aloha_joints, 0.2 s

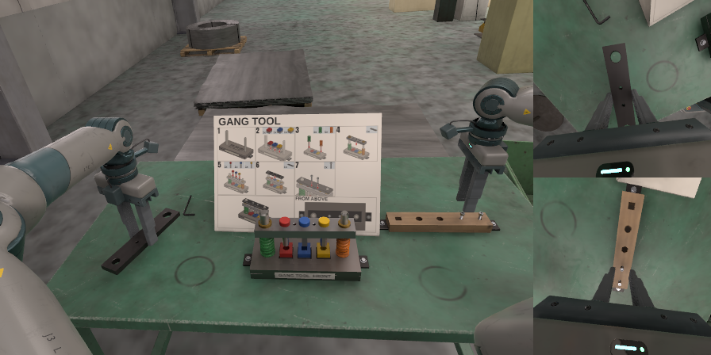R joints 114 58 -105 96 -77 93 -33, 597 -411 936, 0 0 -100, 94 -34 0, 33. L joints 116 34 -123 66 -63 83 -17, 734 347 939, 0 0 -100, -67 -75 0, 44. Torso joints 562. Base. Camera 45 193 1485, 82 -18 -54, -26 -96 -7
[2.031, 0.596, -2.153, 1.158, -1.105, 1.452, -0.305, 0.34, 1.984, 1.019, -1.840, 1.684, -1.349, 1.626, -0.576, 0.26, 0.562, 0.000, 0.000, 0.000]

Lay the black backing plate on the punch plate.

[2.121, 0.550, -2.158, 1.163, -1.044, 1.521, -0.109, 0.26, 1.984, 1.020, -1.840, 1.685, -1.349, 1.625, -0.576, 0.26, 0.562, 0.000, 0.000, 0.000]
